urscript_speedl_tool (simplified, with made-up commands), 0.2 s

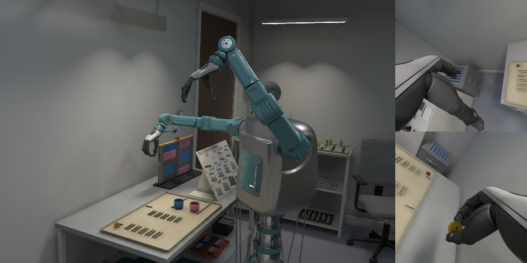R -248 499 1910, -6 100 -7, -70 -9 -71, 21, tips 15 17 126, 21 53 120, 5 54 118. L 9 125 1338, 0 100 0, 94 0 35, 96, tips 15 12 123, 21 -106 124, 4 -106 125. Base. Camera 750, 1 18 98, 100 -4 0

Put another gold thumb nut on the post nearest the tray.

right: speedl(in_tool([-0.105, -0.195, -0.095, -0.03, -0.01, -0.15]), a=5)
right: rq_move(238)
right: set_thumb([0.000, 0.000, 0.000])
right: set_index([0.000, 0.000, 0.000])
right: set_middle([0.000, 0.000, 0.000])
left: speedl(in_tool([0.000, 0.000, 0.000, 0.00, 0.00, 0.00]), a=5)
left: rq_move(0)
left: set_thumb([0.000, 0.000, 0.000])
left: set_index([0.000, 0.000, 0.000])
left: set_middle([0.000, 0.000, 0.000])
set_base([0.000, 0.000, 0.00])
